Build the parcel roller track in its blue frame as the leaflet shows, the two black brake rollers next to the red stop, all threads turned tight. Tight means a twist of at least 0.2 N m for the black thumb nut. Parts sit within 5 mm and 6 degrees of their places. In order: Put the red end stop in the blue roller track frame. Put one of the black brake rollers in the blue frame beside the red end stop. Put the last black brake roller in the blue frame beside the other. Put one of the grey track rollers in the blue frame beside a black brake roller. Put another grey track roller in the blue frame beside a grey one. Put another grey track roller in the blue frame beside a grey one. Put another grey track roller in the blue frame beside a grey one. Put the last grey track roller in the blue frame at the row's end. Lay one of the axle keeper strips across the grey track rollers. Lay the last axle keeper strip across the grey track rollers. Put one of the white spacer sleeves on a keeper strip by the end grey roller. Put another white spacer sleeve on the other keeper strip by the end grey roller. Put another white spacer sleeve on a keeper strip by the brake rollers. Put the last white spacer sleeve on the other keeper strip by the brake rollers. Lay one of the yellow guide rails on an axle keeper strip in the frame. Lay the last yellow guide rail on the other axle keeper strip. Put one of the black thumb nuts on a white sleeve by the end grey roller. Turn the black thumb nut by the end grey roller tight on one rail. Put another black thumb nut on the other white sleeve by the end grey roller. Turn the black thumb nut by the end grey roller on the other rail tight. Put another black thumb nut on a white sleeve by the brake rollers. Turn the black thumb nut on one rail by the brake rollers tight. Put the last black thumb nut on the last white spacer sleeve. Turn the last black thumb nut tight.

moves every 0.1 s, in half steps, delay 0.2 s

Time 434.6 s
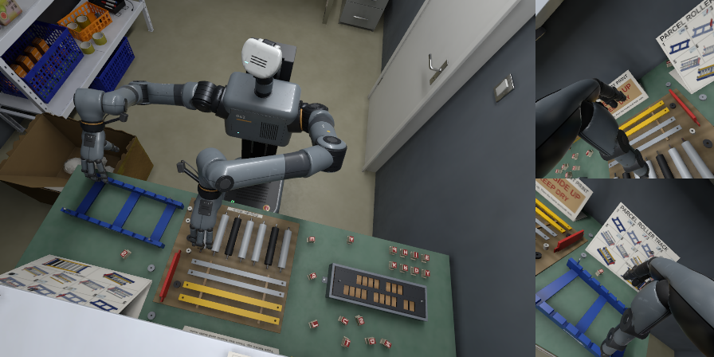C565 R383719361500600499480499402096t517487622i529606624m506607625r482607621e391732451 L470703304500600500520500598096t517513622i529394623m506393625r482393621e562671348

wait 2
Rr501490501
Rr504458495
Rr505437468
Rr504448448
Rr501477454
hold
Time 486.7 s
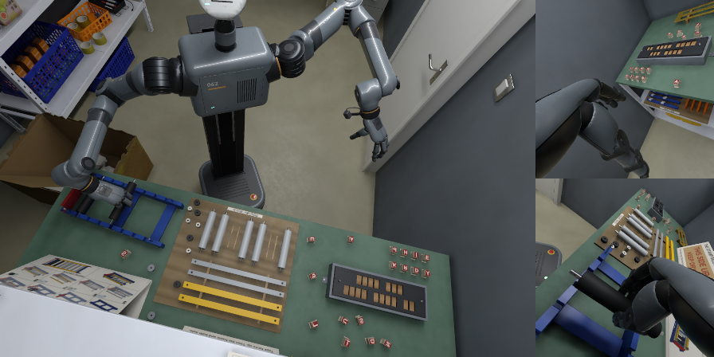C565 R379760343494600501595506469026t516526623i525568625m506568625r487542557e374714433 L614714383500600500433500574096t517513622i529394623m506393625r482393621e589649489

R401516526503502505500
R419534522501502506500
R442552516
R465558510
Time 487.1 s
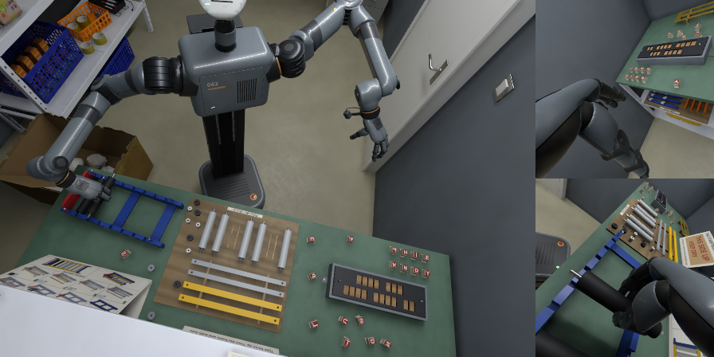C565 R358763349491600503594509468026t516526623i525568625m506568625r487542557e371710434 L614714383500600500433500574096t517513622i529394623m506393625r482393621e589649489

R484550504
R496532501500500502500
R502514500
hold
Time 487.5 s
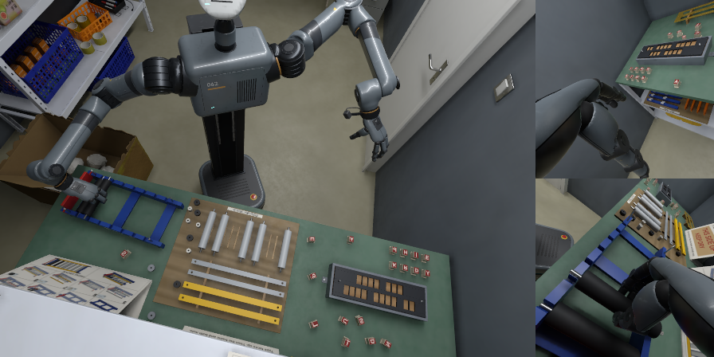C565 R351774351491600503594510468026t516526623i525568625m506568625r487542557e372712431 L614714383500600500433500574096t517513622i529394623m506393625r482393621e589649489

hold
R500498502
hold
hold
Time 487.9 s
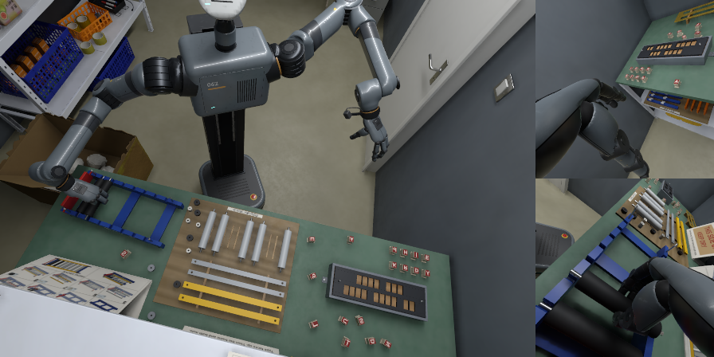C565 R351775351490599503594511468026t516526623i525568625m506568625r487542557e372713431 L614714383500600500433500574096t517513622i529394623m506393625r482393621e589649489

R500506502498502500500t503515496m500492497r500501499
R501514504496502501500
R501518504
R500520502
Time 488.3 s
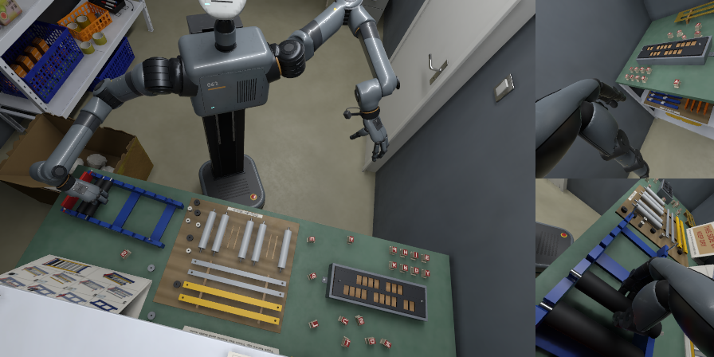C565 R351776351490599502594510467026t517526623i525568625m506568624r486543557e372713431 L614714383500600500433500574096t517513622i529394623m506393625r482393621e589649489

R500522502
R500522502
R500514500
R500504500500502502500
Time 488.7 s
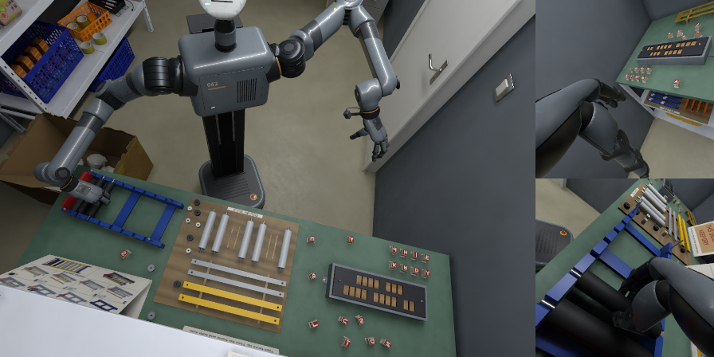C565 R351781352490599502594510467026t517525623i525568625m506568624r486543556e374714431 L614714383500600500433500574096t517513622i529394623m506393625r482393621e589649489

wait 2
Rt501512497i500494498m500494498
Rt500504499i500498499m500498499
Rt500499500i500501500m500501500
Rt500499500i500501500m500501500
R500500500t500498500i500502500m500502500
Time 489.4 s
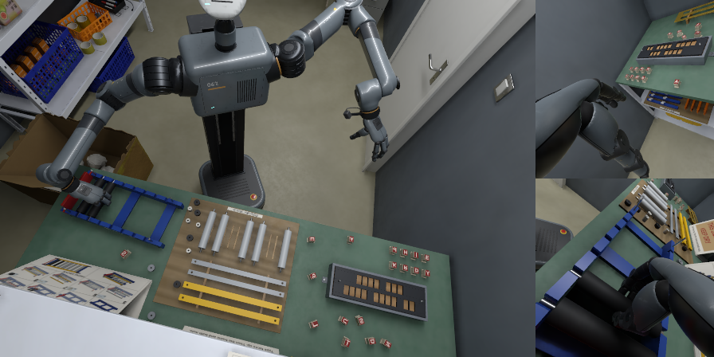C565 R351782352489599502593511466028t516524623i526569624m506569624r486543556e374715431 L614714383500600500433500574096t517513622i529394623m506393625r482393621e589649489

Rt500498500i500502500m500502500
Ri500502500m500502500
Ri500502500r500499502
R500496500t501499500r500499505
R500482500r500500506
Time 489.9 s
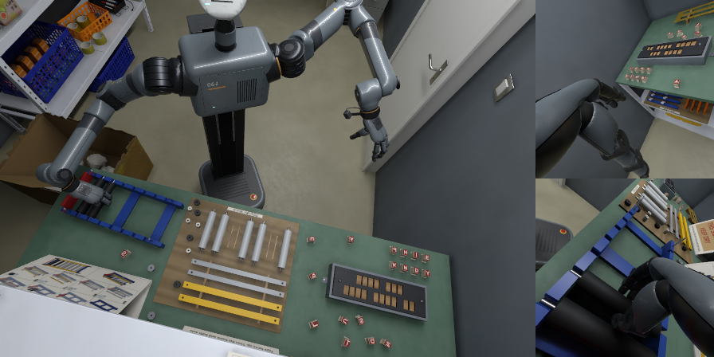C565 R351782352489599502593511466033t516522623i526572625m506572625r486543556e374715431 L614714383500600500433500574096t517513622i529394623m506393625r482393621e589649489

R506466499r500499505
R531458492500500498500r500499505
R560460485500498498500
R586474479500498498500r500499503
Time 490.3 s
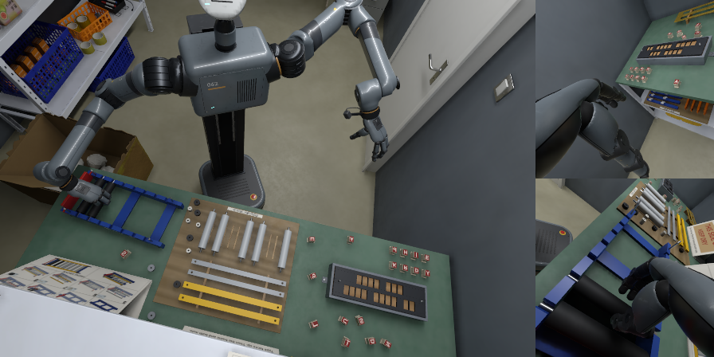C565 R352777351489599502593511466034t517522623i526573625m506572625r487542563e373714432 L614714383500600500433500574096t517513622i529394623m506393625r482393621e589649489

R601490474500498498500
R606500472
R606500472500498498500
R606498472499498496500
